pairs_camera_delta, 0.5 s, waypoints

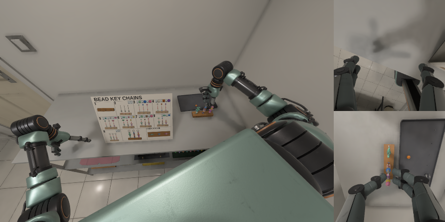R 259 -54 712, 0 58 81, -15 -80 58, 11, tips 0 -14 145, 12 14 146, -12 14 147. L -512 194 611, 0 58 81, 90 -36 26, 126, tips 0 75 145, 12 -74 147, -12 -74 147. Base. Camera 1486, 0 -58 -81

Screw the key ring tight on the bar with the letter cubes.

R: position x=+1 y=-3 z=-11 rotation rx=+0.0 ry=-36.6 rz=-51.0 grip=+1 thumb thumb_x=+0 thumb_y=-1 thumb_z=+0 index index_x=+0 index_y=+0 index_z=+0 middle middle_x=+0 middle_y=+0 middle_z=+0 | L: position x=+0 y=+0 z=+0 | base forward=+0 left=+0 turn_left=+0.0
